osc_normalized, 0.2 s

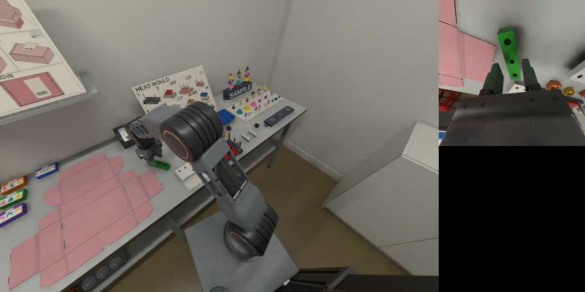R 498 216 60, 0 0 -100, 72 -70 0, 37. Base. Head -27 49. Camera 9 131 611, 58 -30 -76, -45 -89 0

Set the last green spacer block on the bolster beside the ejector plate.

[0.000, 0.002, -0.051, 0.000, 0.000, 0.000, 0.21, 0.000, 0.000, 0.000, 0.000, 0.000]
